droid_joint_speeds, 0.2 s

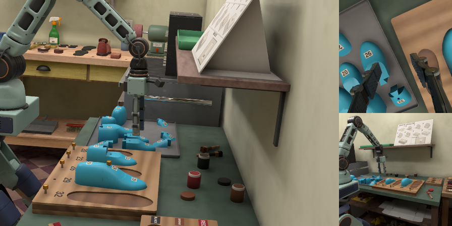R joints 7 25 3 107 -5 45 7, 511 -45 111, 5 -4 -100, -14 -99 3, 62. Torso joints 291. Base. Camera 593 -1533 573, 2 97 -26, 100 0 8

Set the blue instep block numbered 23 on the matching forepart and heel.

[-0.53, 0.24, -0.04, -0.27, -0.08, -0.05, 0.76, 0.55, 0.000, 0.000, 0.000, 0.00]
